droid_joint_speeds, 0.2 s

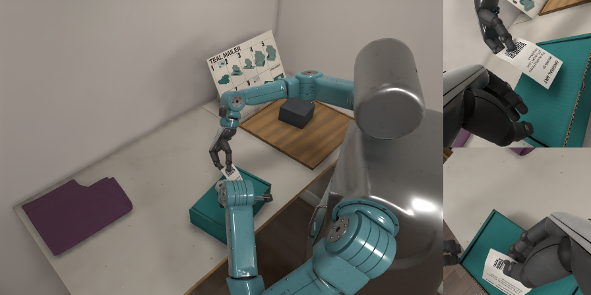R joints 72 38 -73 90 101 -69 60, 451 -66 989, -64 60 -48, 70 19 -69, 0, tips 16 42 123, 23 52 124, 8 51 124. L joints 32 23 -37 129 36 -91 11, 397 62 968, 2 -3 -100, -68 73 -3, 12, tips 15 -33 124, 21 -60 125, 4 -60 125. Torso joints 344. Base. Camera 141 678 1818, 30 -68 -67, -91 -41 0

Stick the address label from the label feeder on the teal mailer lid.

[0.01, -0.04, -0.02, -0.03, -0.02, -0.01, 0.01, 1.00, -0.006, -0.021, 0.016, -0.001, 0.021, 0.014, 0.000, 0.006, 0.001, -0.02, 0.02, 0.01, -0.02, 0.01, 0.03, -0.02, 0.88, 0.000, 0.000, 0.000, 0.000, 0.000, 0.000, 0.000, 0.000, 0.000, 0.004, 0.000, 0.000, 0.00]
